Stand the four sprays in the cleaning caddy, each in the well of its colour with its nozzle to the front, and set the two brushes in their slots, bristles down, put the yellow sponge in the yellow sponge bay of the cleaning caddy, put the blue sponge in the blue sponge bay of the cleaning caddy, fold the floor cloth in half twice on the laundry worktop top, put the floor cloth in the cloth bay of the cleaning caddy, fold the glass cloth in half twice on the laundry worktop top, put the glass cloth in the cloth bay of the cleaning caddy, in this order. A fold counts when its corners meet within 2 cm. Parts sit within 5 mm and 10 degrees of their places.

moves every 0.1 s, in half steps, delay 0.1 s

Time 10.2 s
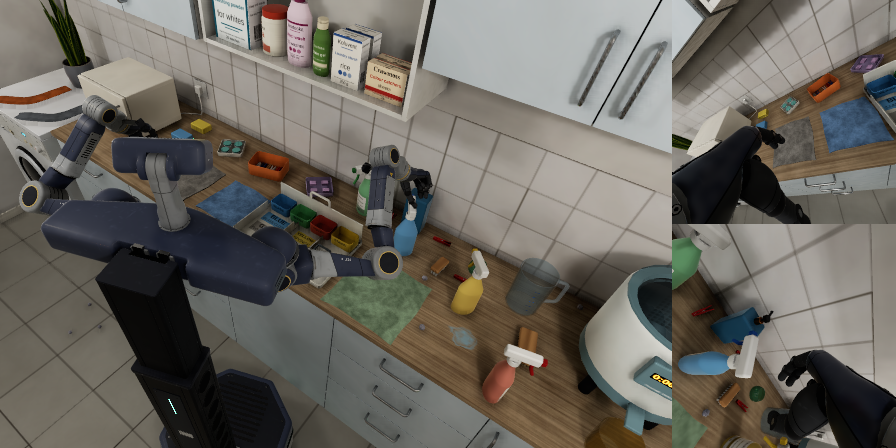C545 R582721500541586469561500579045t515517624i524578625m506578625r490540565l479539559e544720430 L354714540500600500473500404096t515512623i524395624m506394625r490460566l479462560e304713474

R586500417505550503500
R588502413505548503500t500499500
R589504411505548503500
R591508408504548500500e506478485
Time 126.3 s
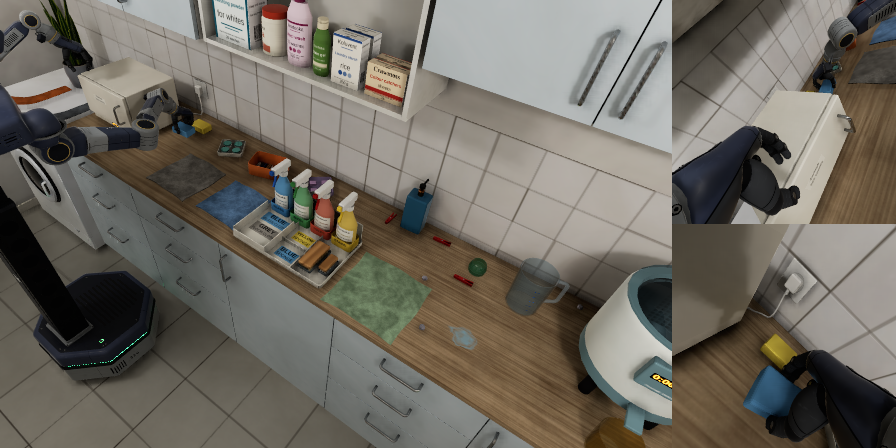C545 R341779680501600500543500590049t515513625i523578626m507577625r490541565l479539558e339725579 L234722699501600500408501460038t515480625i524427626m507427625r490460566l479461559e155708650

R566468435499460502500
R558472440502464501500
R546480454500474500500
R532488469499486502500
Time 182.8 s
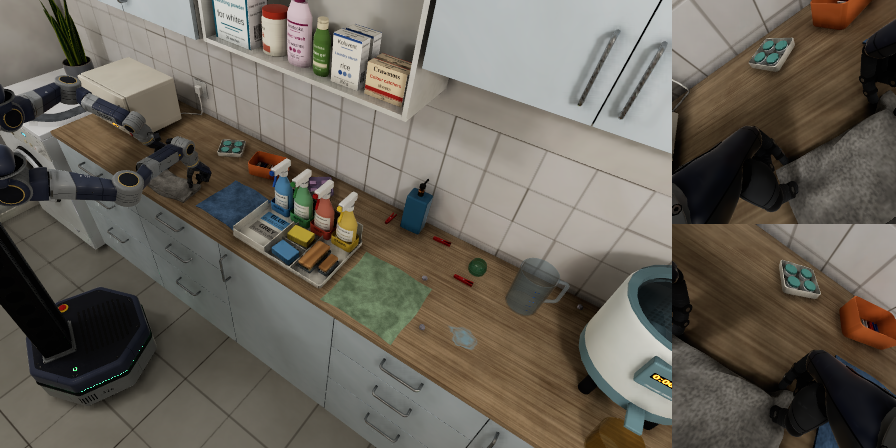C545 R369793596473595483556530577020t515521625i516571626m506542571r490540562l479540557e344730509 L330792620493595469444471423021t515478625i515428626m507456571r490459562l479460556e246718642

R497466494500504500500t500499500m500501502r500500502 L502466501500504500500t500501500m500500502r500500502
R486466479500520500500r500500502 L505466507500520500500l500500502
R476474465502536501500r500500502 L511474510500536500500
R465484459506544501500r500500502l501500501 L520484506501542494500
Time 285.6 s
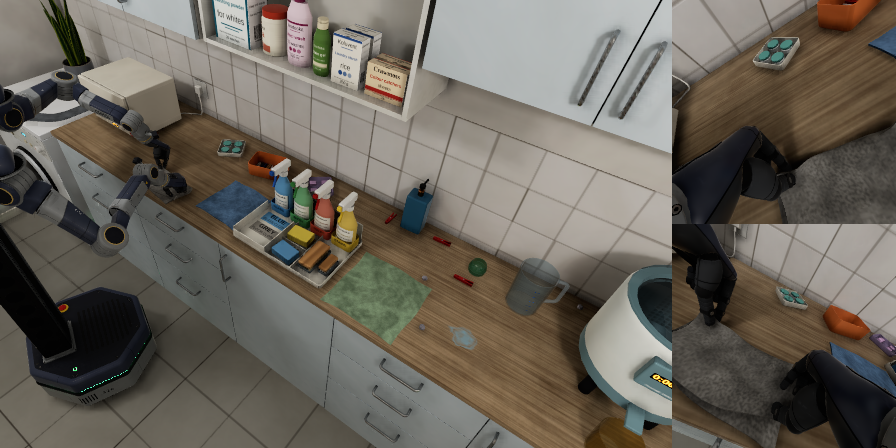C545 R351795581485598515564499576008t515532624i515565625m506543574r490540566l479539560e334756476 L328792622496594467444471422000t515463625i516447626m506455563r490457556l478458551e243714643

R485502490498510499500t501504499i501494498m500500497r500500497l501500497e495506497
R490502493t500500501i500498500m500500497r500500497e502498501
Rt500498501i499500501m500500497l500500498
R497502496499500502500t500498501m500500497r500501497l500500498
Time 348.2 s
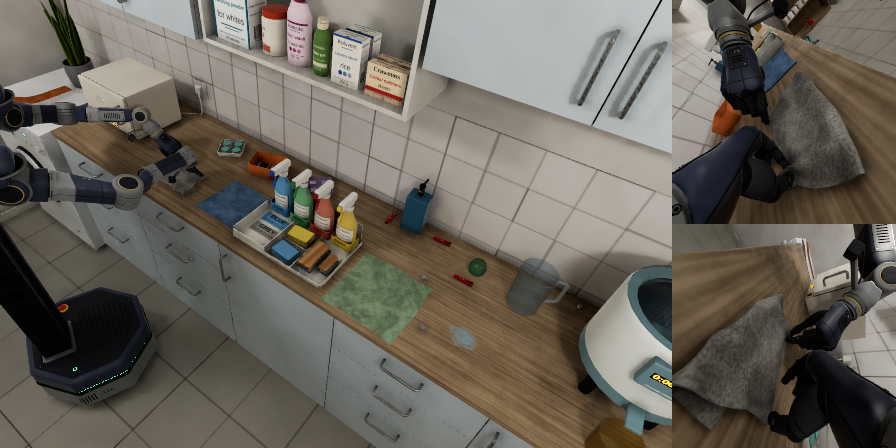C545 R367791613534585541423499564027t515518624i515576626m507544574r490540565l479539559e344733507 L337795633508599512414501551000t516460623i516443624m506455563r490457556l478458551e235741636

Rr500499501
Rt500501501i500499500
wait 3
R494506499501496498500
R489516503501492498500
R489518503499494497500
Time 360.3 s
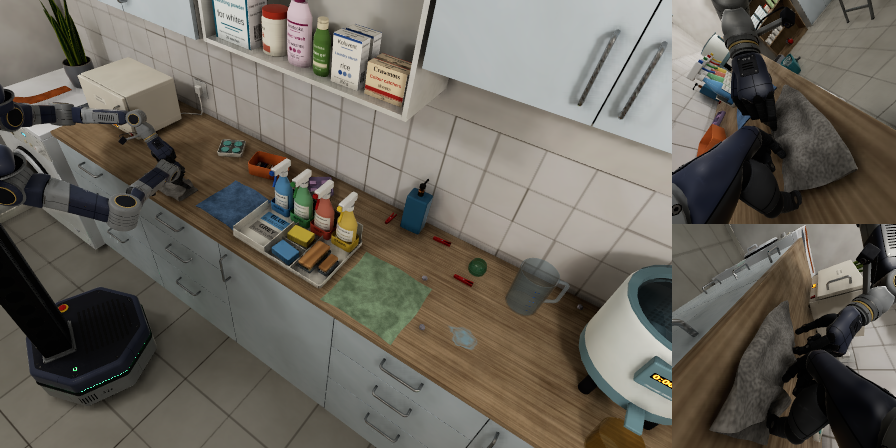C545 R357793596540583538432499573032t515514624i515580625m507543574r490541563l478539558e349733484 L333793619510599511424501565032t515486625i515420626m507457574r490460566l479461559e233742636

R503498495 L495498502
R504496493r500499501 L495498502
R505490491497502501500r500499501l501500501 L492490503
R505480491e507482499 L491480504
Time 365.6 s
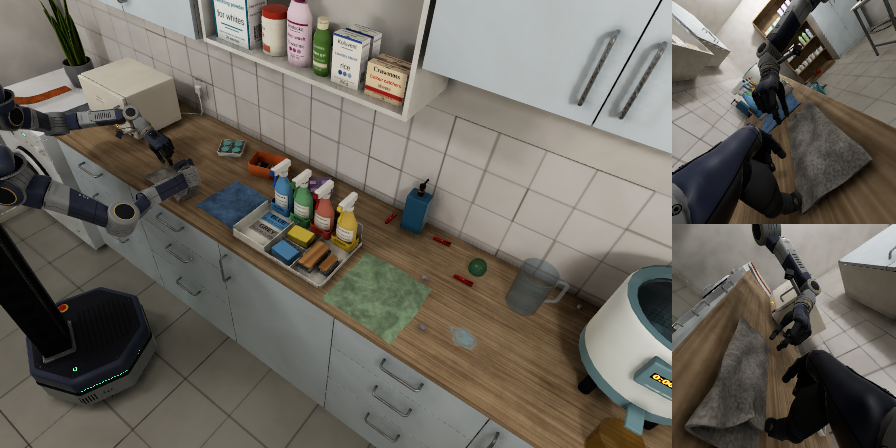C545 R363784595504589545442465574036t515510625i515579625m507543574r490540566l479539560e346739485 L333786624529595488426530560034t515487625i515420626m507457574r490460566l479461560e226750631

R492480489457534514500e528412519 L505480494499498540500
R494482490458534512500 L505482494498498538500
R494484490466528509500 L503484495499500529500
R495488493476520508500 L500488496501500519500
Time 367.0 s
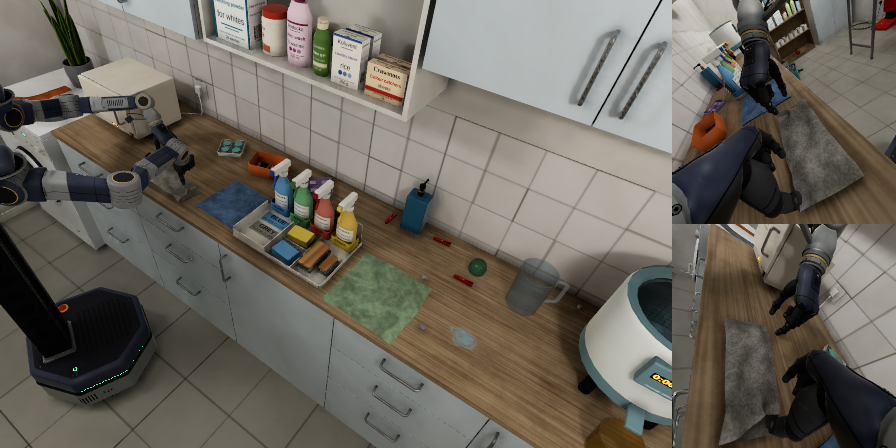C545 R361779590501600501476499597033t515513625i515579625m507543574r490540566l479539560e353715490 L333781623492599488419501559033t515487625i515420626m507457574r490460566l479461560e241734638

hold
R499502497501510503500t500504500i500495500
R501504498501522507500t500511500i500488500
R502508496502534510500e502492488
R503510495503544511500t499510500i500494500e504484488
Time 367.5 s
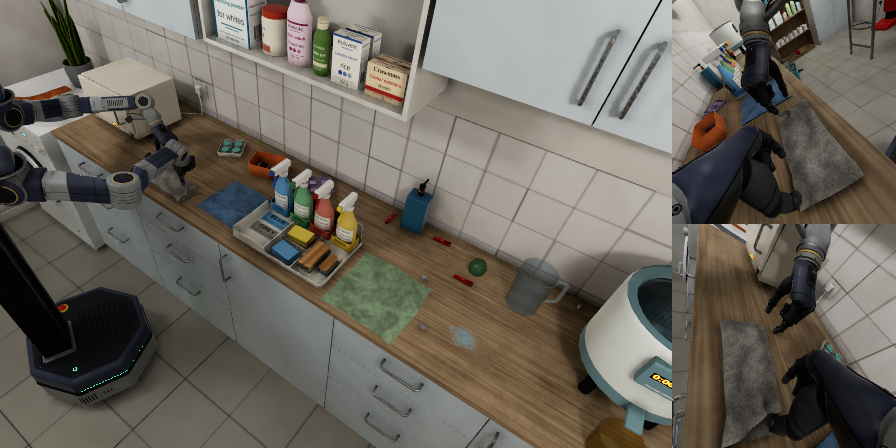C545 R361780590498600501484498599027t515517625i515574626m507543574r490540566l479539560e353715489 L333781623492599488419501559033t515487625i515420626m507457574r490460566l479461560e241734638

R505510496504550513500t500505500i500497500e504476493
R502510496504550513500t500503499i501495499l500500499
R503512495502550513500i500498500l500499500
R503510495502550513500
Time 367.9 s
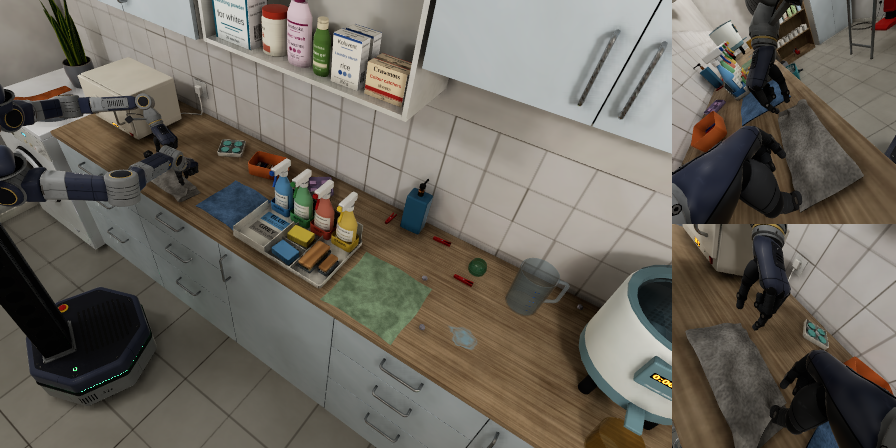C545 R361783590490599506520496598013t515526625i515567625m507543574r490540566l479539560e354709487 L333781623492599488419501559033t515487625i515420626m507457574r490460566l479461560e241734638

R502510496504550513500
R502512496504548513500e493452530
R499514497503542511500l500501500e493468530
R499516497501532507500e496494521
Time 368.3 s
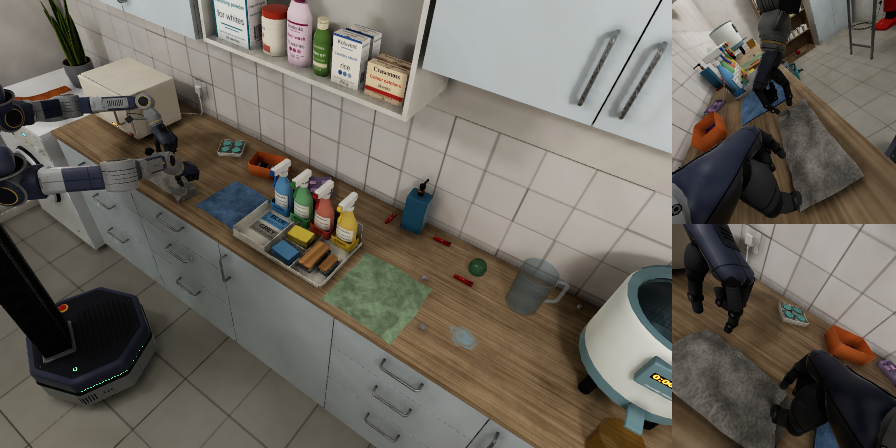C545 R362786589484598513554498584013t515527624i515566626m507543574r490540566l479538560e353699491 L333781623492599488419501559033t515487625i515420626m507457574r490460566l479461560e241734638

R499520497500518504500e499510511
R499522497e500516509
R497522496500502500500
R497522496
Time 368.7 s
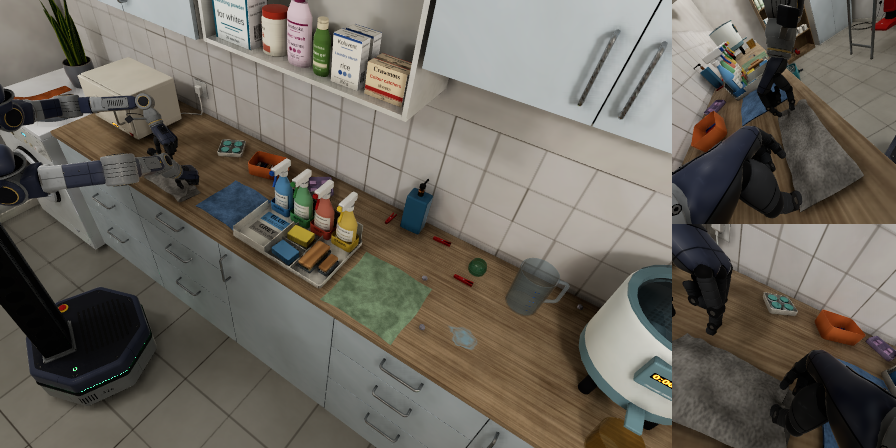C545 R362790589482597516566499575013t515527624i515566626m507543574r490540566l479539560e353699494 L333781623492599488419501559033t515487625i515420626m507457574r490460566l479461560e241734638

R498520499
R498518499
hold
R497504496i500501500
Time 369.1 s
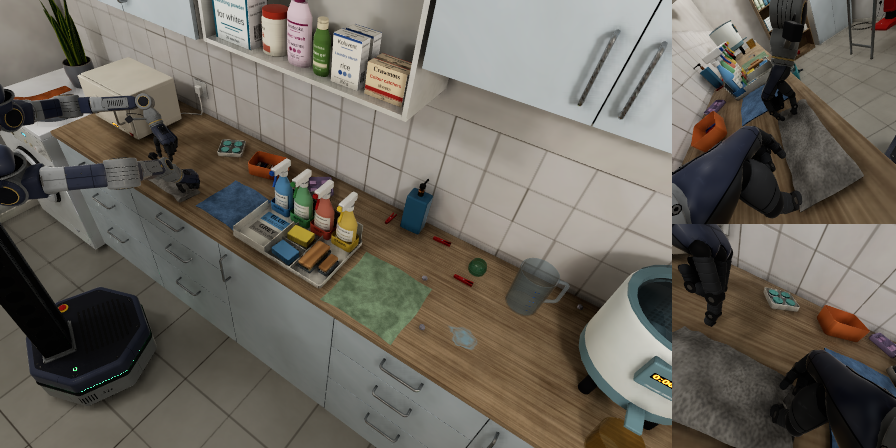C545 R362795589482597517566499575013t515527624i515566626m507543574r490540566l479539560e353703494 L333781623492599488419501559033t515487625i515420626m507457574r490460566l479461560e241734638

Rt500500501
hold
Rt500503501i500496500
Rt500505500i500495500
Rt500506500
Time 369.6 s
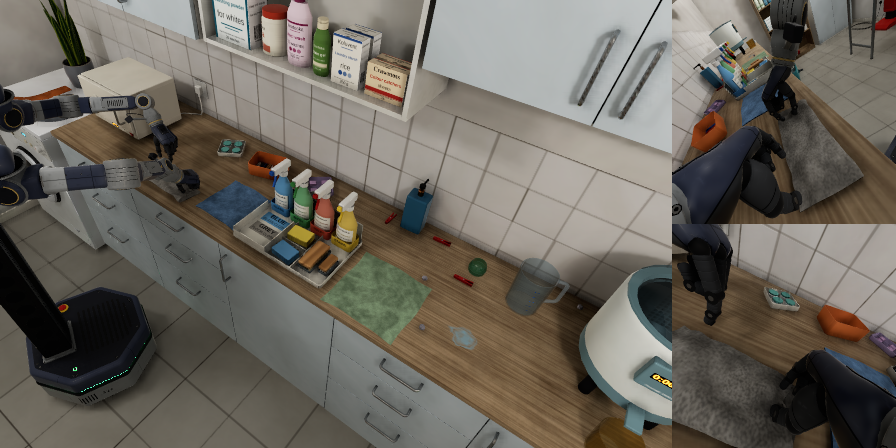C545 R362795589482597517566499575012t515527625i515566625m507543574r490540566l479539560e353703494 L333781623492599488419501559033t515487625i515420626m507457574r490460566l479461560e242734638

Rt500507500i501494500
Ri501494500
Rt500507499i501493499
Rt499508499i501492499
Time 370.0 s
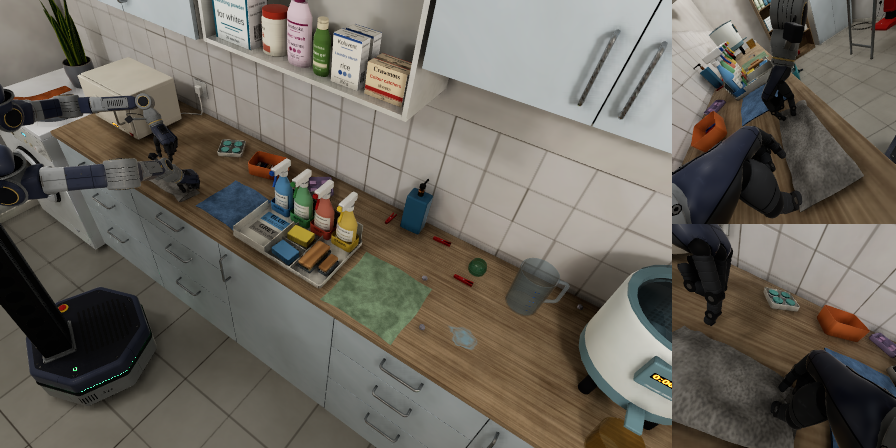C545 R362794589482597517566499575005t516532625i516562626m507543574r490540566l479539560e353703494 L333781623492599488419501559033t515487625i515420626m507457574r490460566l479461560e242734638

Rt499508499i501492499
Rt499507499
Rt499504499i500496499
Rt500510497i501491497m500500499r500500499l500500499
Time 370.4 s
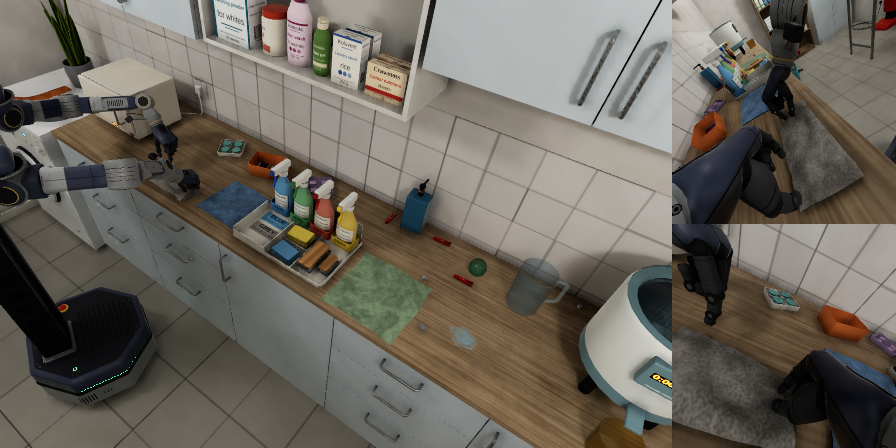C545 R362794589482597517566499575000t516535626i516557626m507543574r490540566l479539560e353703494 L333781623492599488419501559033t515487625i515420626m507457574r490460566l479461560e242734638

Rt500515495i502487495m500500497r500500497l500500497
Rt501517494i503485494l501500497
Rm500500497r500500497
Rm500500497r500500497l501501498
Rm500500497l500500498
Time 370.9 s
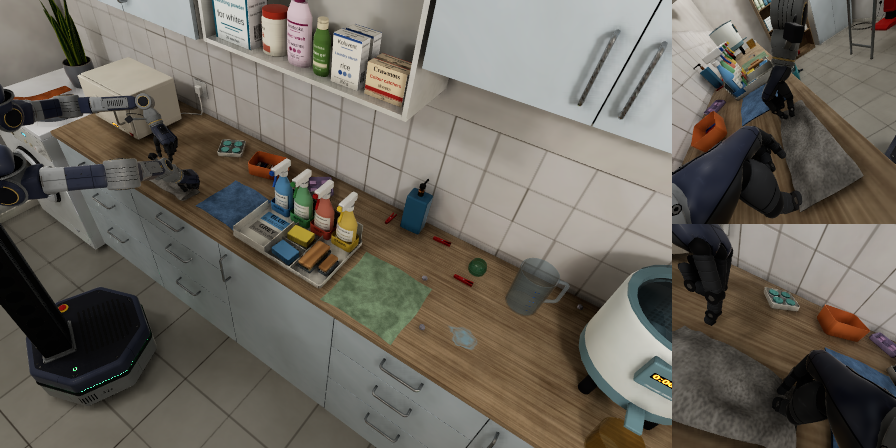C545 R362795589482597517566499575000t516537625i517554625m507543571r490540563l479539557e353703494 L333781623492599488419501559033t515487625i515420626m507457574r490460566l479461560e242734638

Rm500500497r500500497l500500498
Rm500500497r500500497l500500498
Rm500500497l500501498
R497500496m500500497r500501497l500501498
R497494492m500500497l500501498
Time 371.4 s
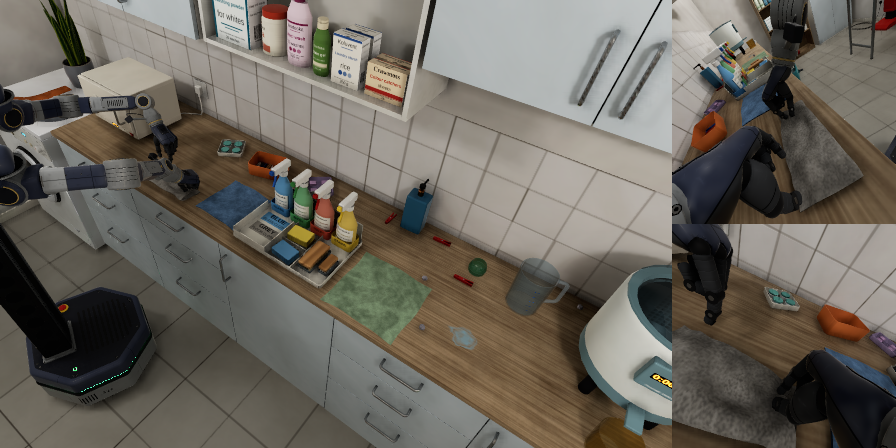C545 R362795589482597517566499575000t516537625i517554625m507543566r491540559l479540554e353703494 L333781623492599488419501559033t515487625i515420626m507457574r490460566l479461560e242734638

R496484487500502500500m500501498l500501498
R493476483r499501499e501480485
R491470482500502500500i501487495m500501499e500474487
R491470479500504500500r499502499e500476482
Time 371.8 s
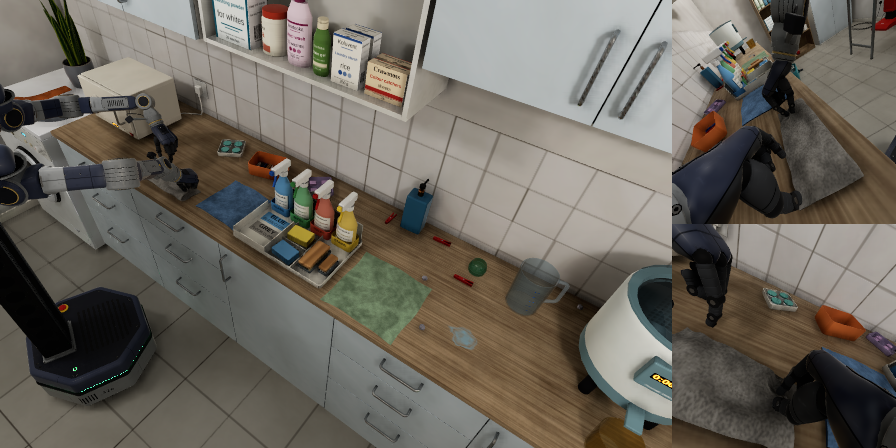C545 R362792587482597517567499574000t516538625i517554625m507544563r490541557l478541551e353701492 L333781623492599488419501559033t515487625i515420626m507457574r490460566l479461560e241734638

R492472480
R493476483500502500500
R494478486
R494486490
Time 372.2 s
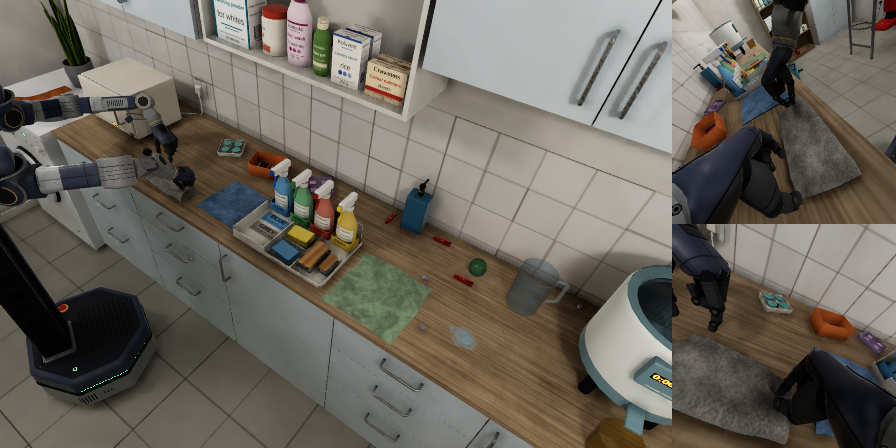C545 R361786584483597517569499573000t515538625i516554625m507545563r490543556l478542551e353696488 L333781623492599488419501559033t515487625i515420626m507457574r490460566l479461560e241734638

hold
hold
hold
R491500486
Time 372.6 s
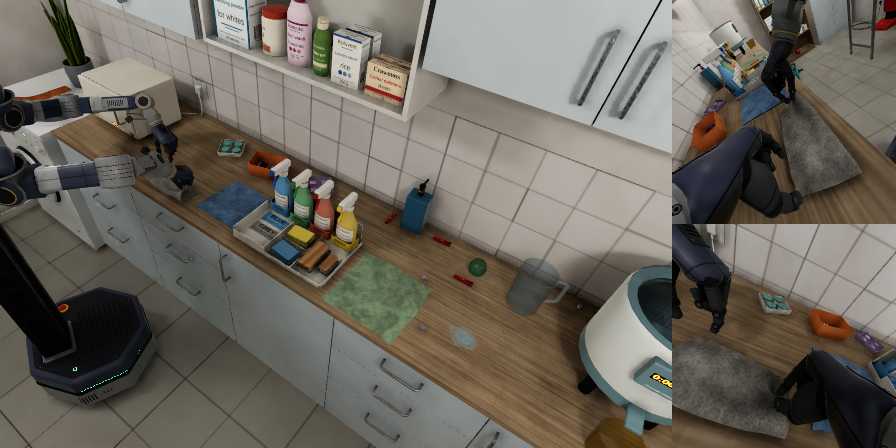C545 R360784582483597517569499572000t514538625i516554625m507545563r490543556l478542551e353695486 L333781623492599488419501559033t515487625i515420626m507457574r490460566l479461560e241734638

R485498472
R480498465502502501500
R479500462e501502467
R479504462e500506473
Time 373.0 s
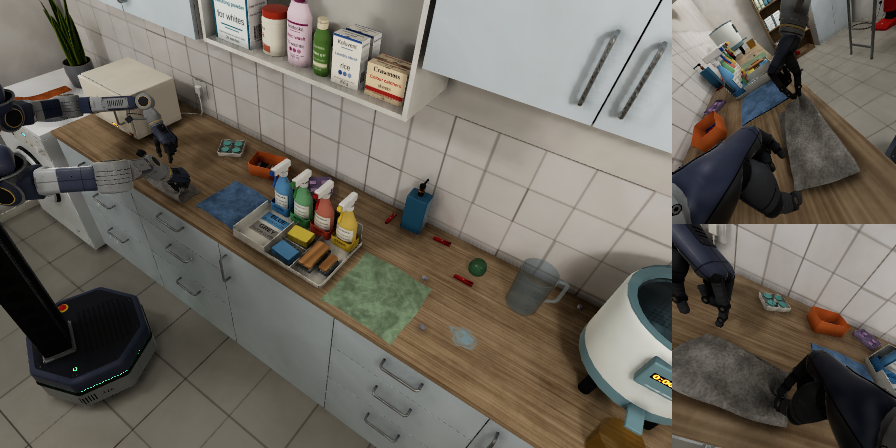C545 R357784577483597518570499572000t514538624i516554625m507545563r490543556l478542551e353695481 L333781623492599488419501559033t515487625i515420626m507457574r490460566l479461560e241734638

R482508466e500508473
R482512470e500514478
R484514474
R487516477
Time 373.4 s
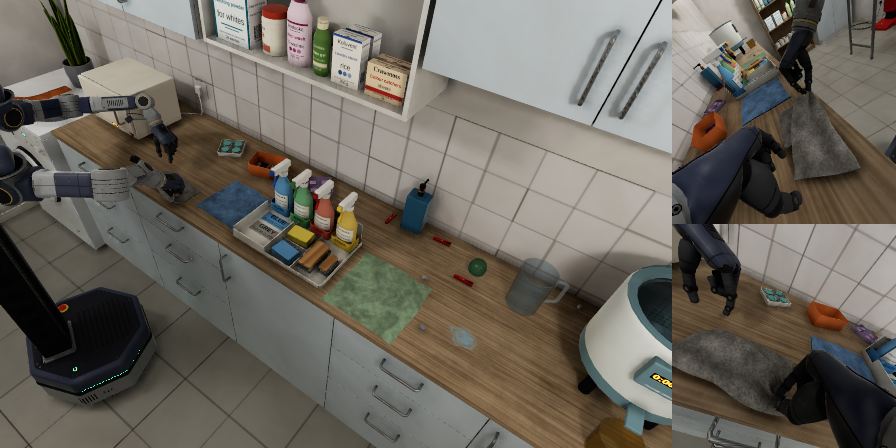C545 R353786570483597518570499572000t514539624i516554625m507545563r490543556l478542551e353697475 L333781623492599488419501559033t515487625i515420626m507457574r490460566l479461560e242734638

R487514482
R490508488
hold
hold
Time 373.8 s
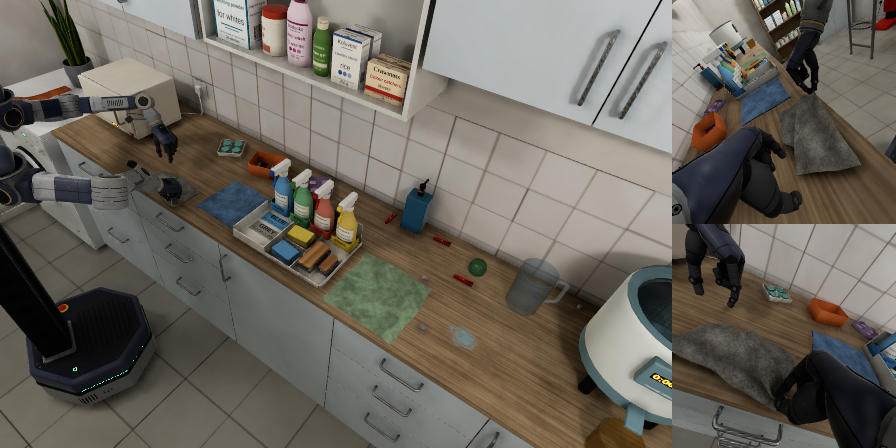C545 R351788567483597518570499572000t514539624i516554625m507545563r490543556l478542551e353701471 L333781623492599488419501559033t515487625i515420626m507457574r490460566l479461560e242734638

hold
hold
hold
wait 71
L492510498503500504500
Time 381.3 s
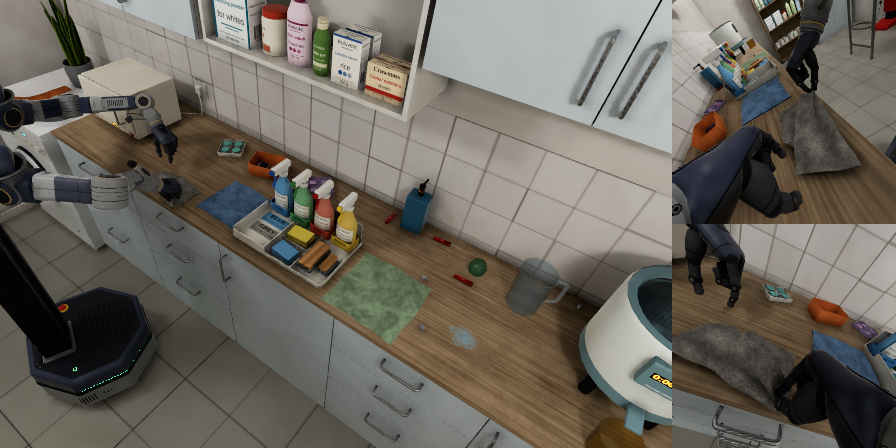C545 R352788567483597518570499572000t514539624i516554625m507545563r490543556l478542551e353701471 L333781623492599488419501559033t515487625i515420626m507457574r490460566l479461560e242734638

L488522498507500508500
L484532496510500512500e508494502
L484534496509500514500
L486532497508500511500
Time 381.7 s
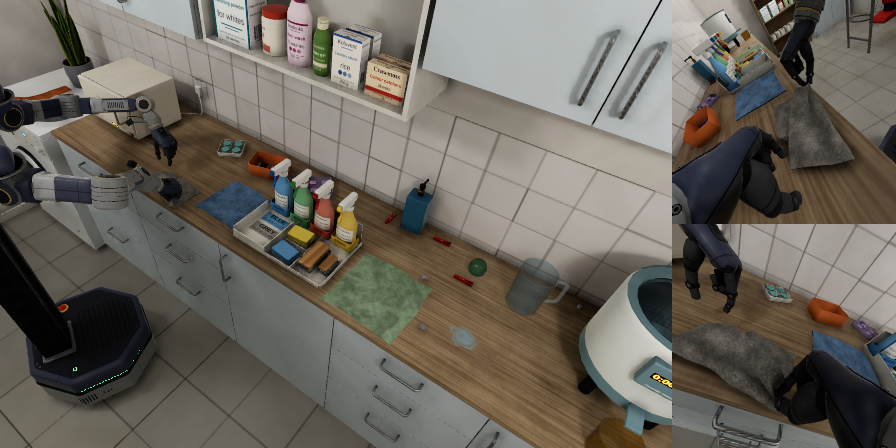C545 R352789567483597518570499572000t514539624i516554625m507545563r490543556l478542551e353701471 L331785623487599492419494558033t515487625i515420626m507457574r490460566l479461560e242733638

L492526498
L496522498502500501500
L496520498
L497518496
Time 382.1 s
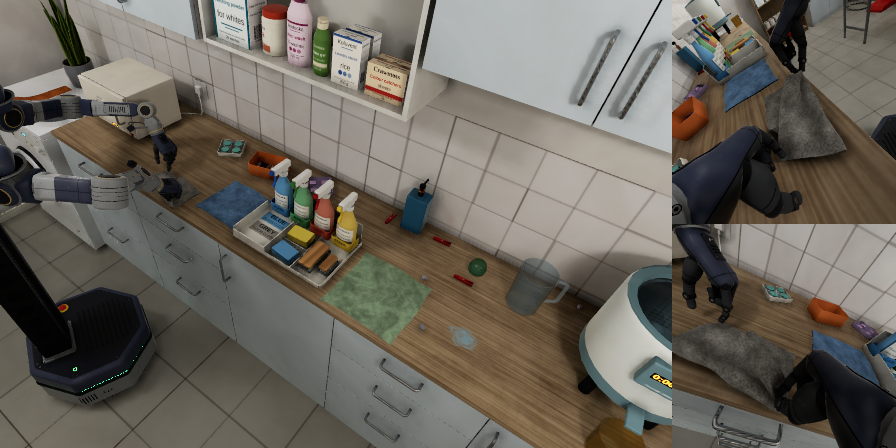C545 R352788567483597518570499572000t514539624i516554625m507545563r490543556l478542551e353701471 L329792623482598496419487558033t515487625i515420626m507457574r490460566l479461560e242735638

L498514499
L498508499
hold
hold
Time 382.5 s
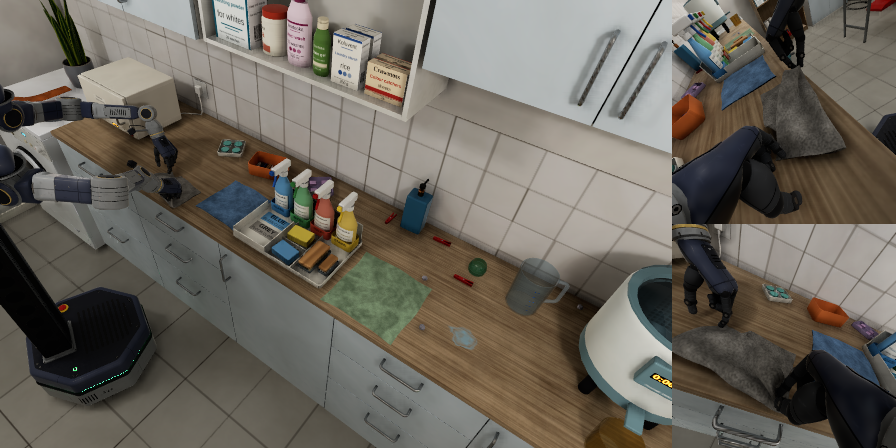C545 R351788567483597518570499572000t514539624i516554625m507545563r490543556l478542551e353701471 L329795622482598496419488558033t515487625i515421626m507457574r490460566l479461560e242736637

hold
hold
R503496506
R510490516 L497502501
R512486524499500497500 L492502507i499500499
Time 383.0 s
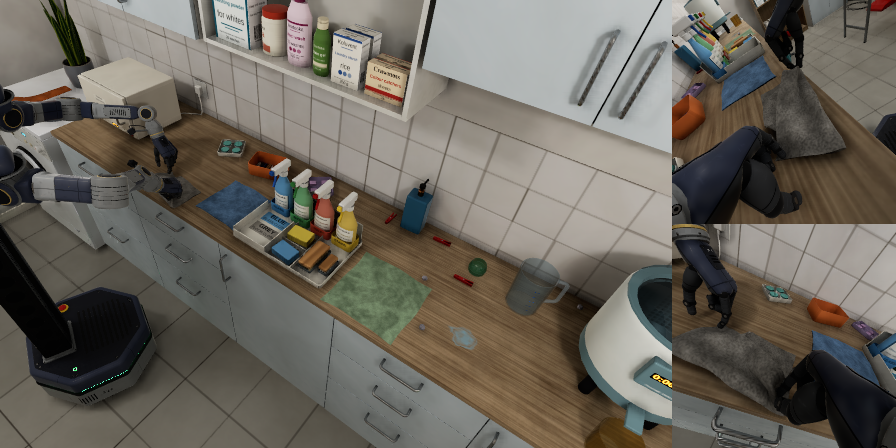C545 R352788568483597518570499572000t514539624i516554625m507545563r490543556l478542551e353701471 L329795622482598496419488558033t515487625i515421626m507457574r490460566l479461560e242736637

R512486529 L488502514
R511490531e499480540 L484502518
R509494530e499486536 L483502520
R509500530 L482500522
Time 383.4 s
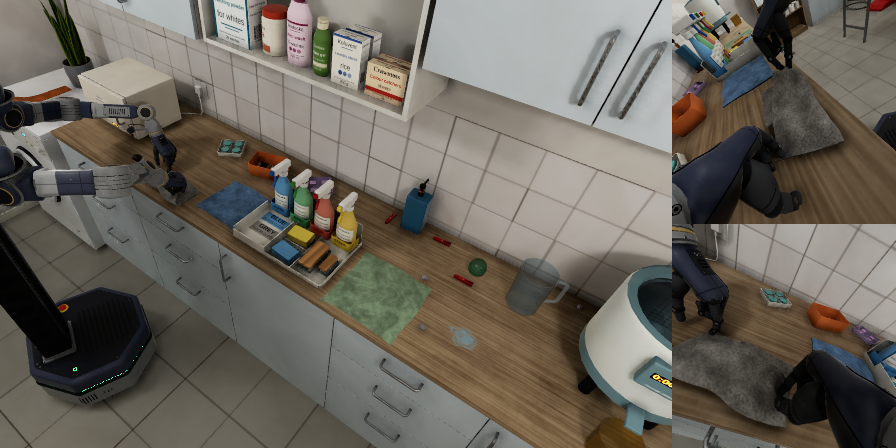C545 R355786575484597517570499572000t514539624i516554625m507545563r490543556l478542551e353697478 L327795625482598496419488558033t515486625i514420625m507457574r490460566l479461560e241737637

R508504531 L482500522i500501501e493492505
R508506529 L483502520
R508504529 L483502520
R507504526 L484502518i501502500
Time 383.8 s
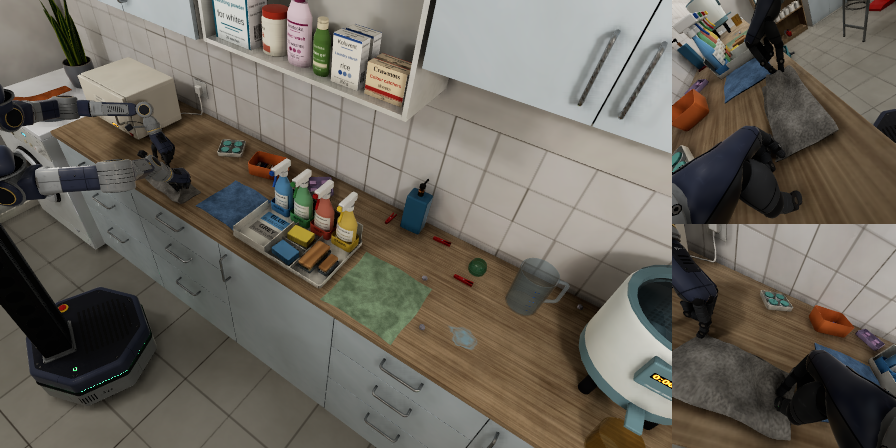C545 R357787581483597517570499572000t514539624i516554625m507545563r490543556l478542551e353697485 L324795630482598495419488558033t515486625i515419625m507457574r490460566l479461560e238736638

R505504521 L484502517i501503500
R503502511 L490502511
Li500503500
hold
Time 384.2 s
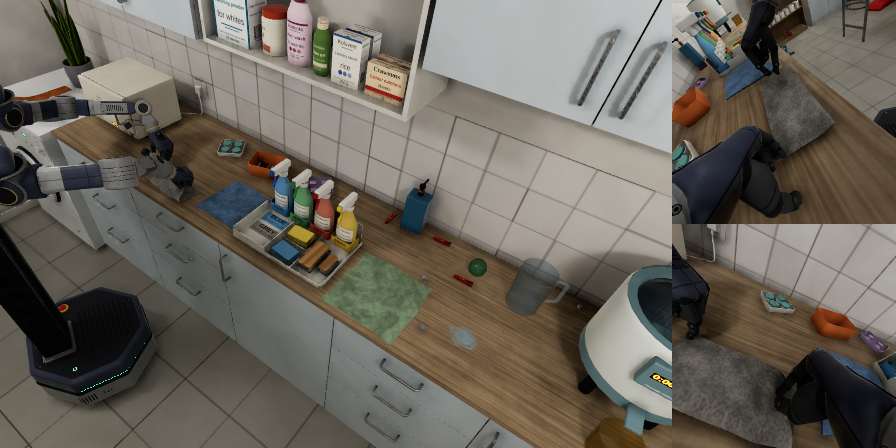C545 R359788586484597517569499572000t514539624i516554625m507545563r490543556l478542551e353699489 L322795633482598495419488558033t515486625i516420625m507457574r490460566l479461560e237736638

hold
hold
hold
hold
hold
hold
Li499501500
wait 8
Li501500500
hold
hold
hold
hold
Li499500500
hold
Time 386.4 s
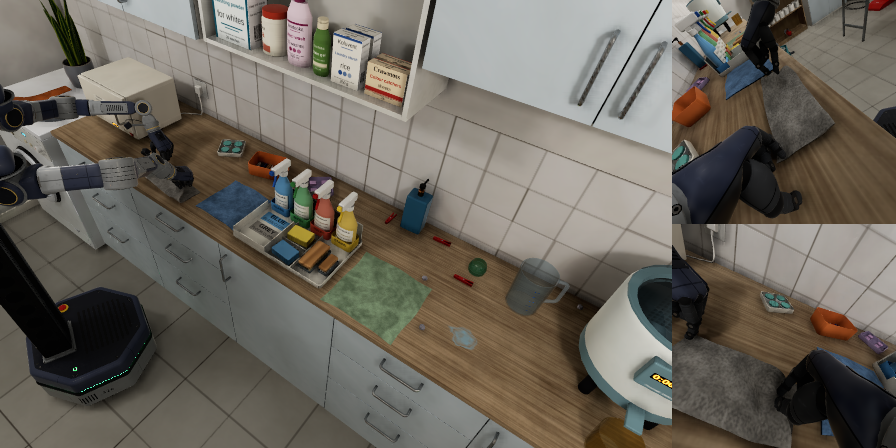C545 R359788585484597517570499572000t513539624i516554625m507545563r490543556l478542551e353699489 L322795633482598496419488558033t515486625i516421625m507457574r490460566l479461560e237736638

hold
hold
hold
hold
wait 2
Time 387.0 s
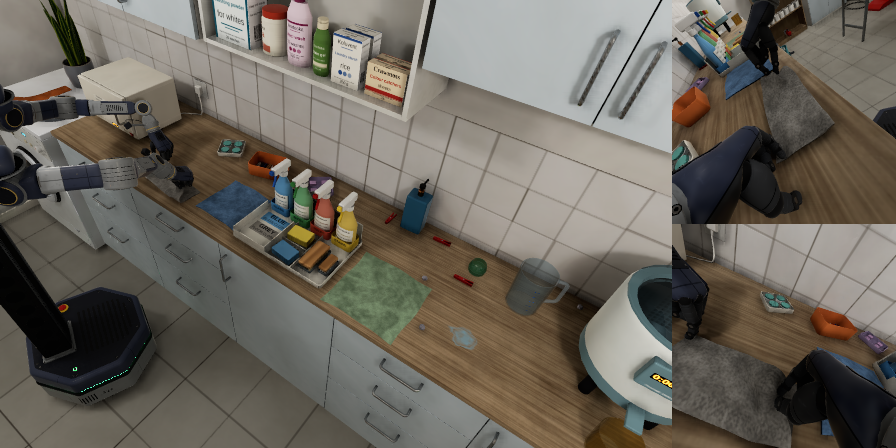C545 R359788585484597517570499572000t513539624i516554625m507545563r490543556l478542551e353699489 L322795633482598496420488558033t515486625i515421625m507457574r490460566l479461560e237736638

hold
hold
Li500499501
hold
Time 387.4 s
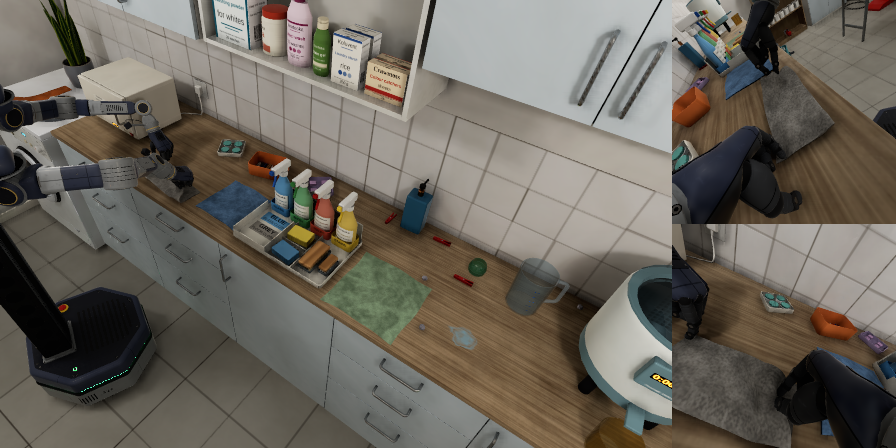C545 R359788585484597517570499572000t513539624i516554625m507545563r490543556l478542551e353699489 L322795633482598496420488558033t515486625i515421626m507457574r490460566l479461560e237736638

hold
Li500499500
hold
hold
hold
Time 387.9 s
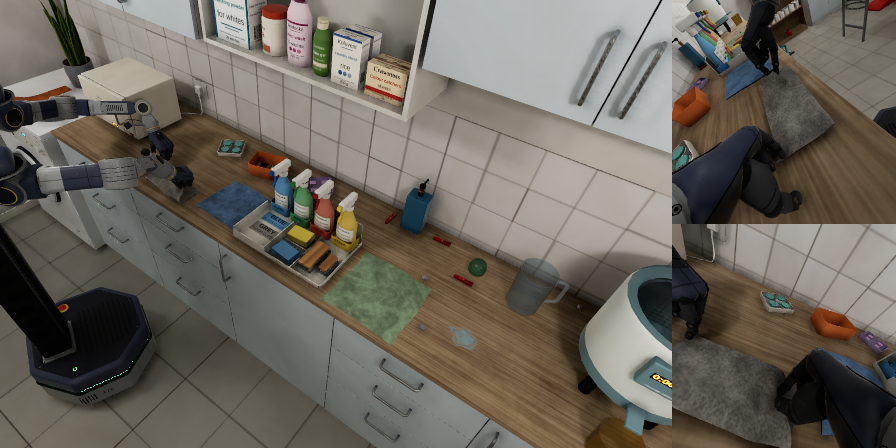C545 R359788585484597517570499572000t513539624i516554625m507545563r490543556l478542551e353699489 L322795633482598496419488558033t515486625i515421626m507457574r490460566l479461560e237736638

hold
Li500499499
hold
hold
L498488499t500495499i500504500
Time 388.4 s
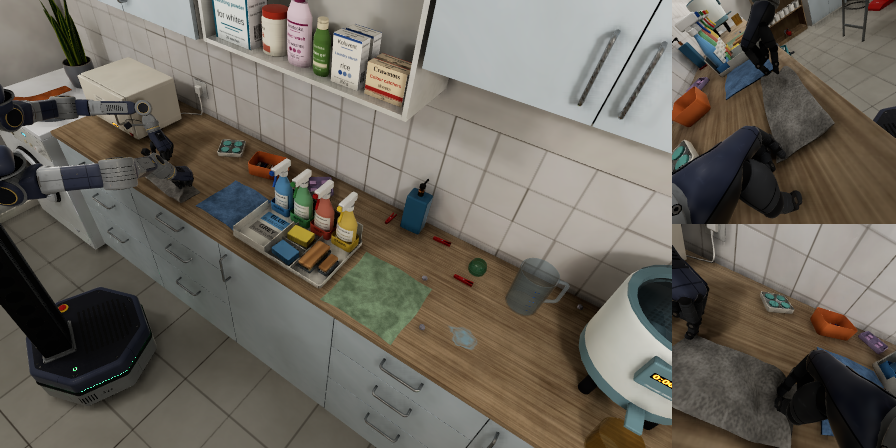C545 R359788585484597517570499572000t513539624i516554625m507545563r490543556l478542551e353699489 L322795633482598496419488558033t515486625i515421625m507457574r490460566l479461560e237736638

L499474497502496501500t500495500
L503470490501484498500t500495500i500504501
L507474483497470496500t500496500i500504500
L511482479497460494500e472502501
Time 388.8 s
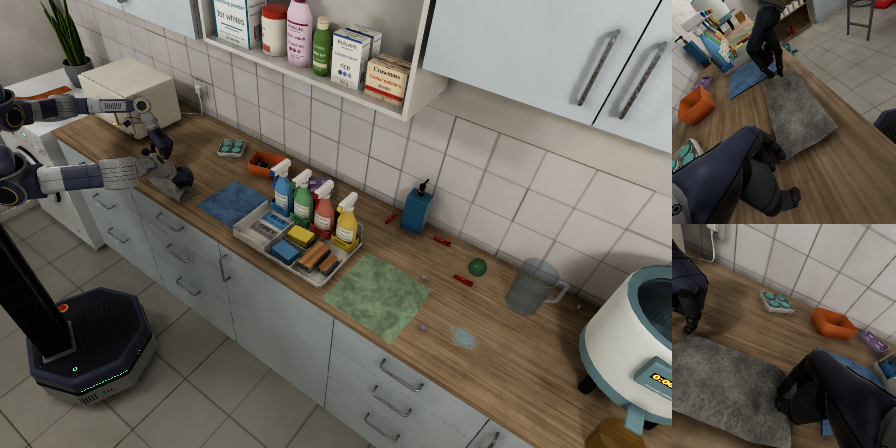C545 R359788586484597517570499572000t513539624i516554625m507545563r490543556l478542551e353699489 L322791632482598495416488554026t515482625i515424625m507457574r490460566l479461560e235735639

L512490477497456492500e470504500
L512494477497454492500t500497500i500504500e471510499
L513496475497454494500t500501500i500499500e477510497
L513500475497454494500t500496499i500504499m500500499l500500499e482510495
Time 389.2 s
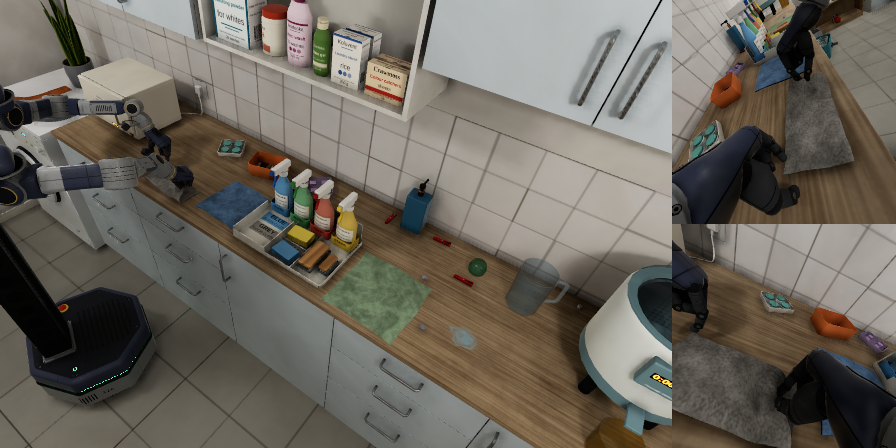C545 R359788585484597517570499572000t513539624i516554625m507545563r490543556l478542551e353699489 L325788628490599488403493524022t515479624i515427625m507457574r490460566l479461560e228736639

L513502475497454492500t500501500i500499500m499500500l501500500e485514494
L512504477496456491500e490518493
L509508478497460494500m500500501
L507514483497472496500
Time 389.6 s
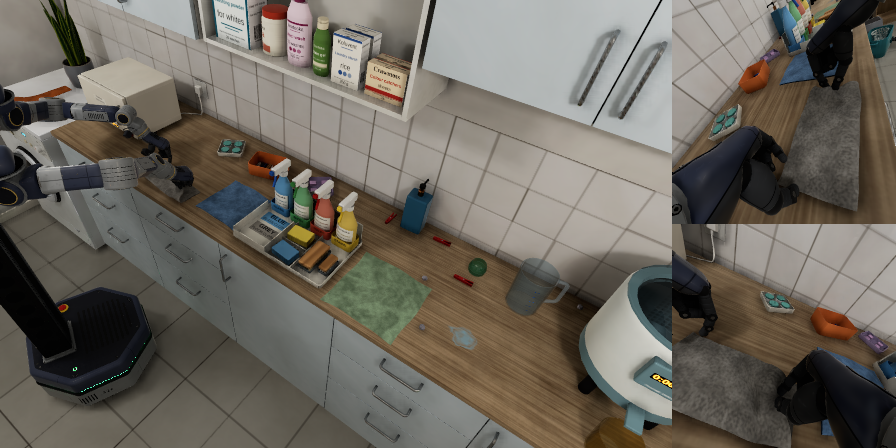C545 R359788585484597517570499572000t513539624i516554625m507545563r490543556l478542551e353699489 L329789623501599484401499490021t515478624i515428625m506457574r490460566l479461559e224739638

L504518488499484497500
L503518495501492498500
L499520497
L498520499500500500500
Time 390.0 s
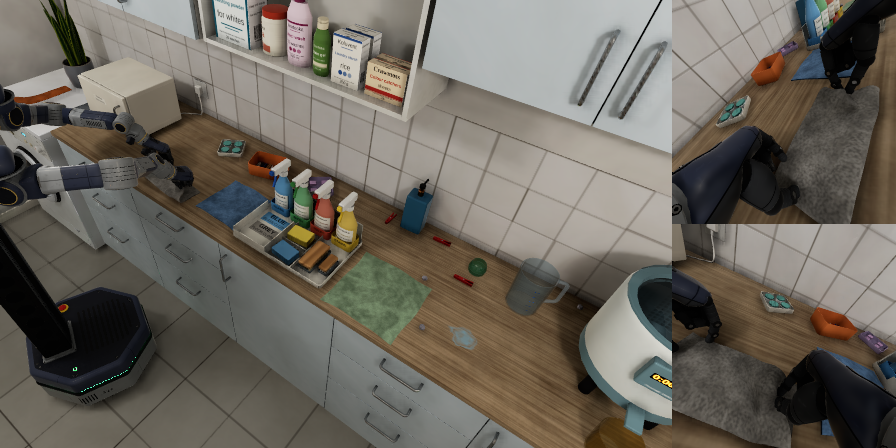C545 R359788585484597517570499572000t513539624i516554625m507545563r490543556l478542551e353699489 L330793620505598483403501475022t515479624i515427625m506457574r490460566l479461559e224743636

L496516498
L497510496
hold
Lt499501500
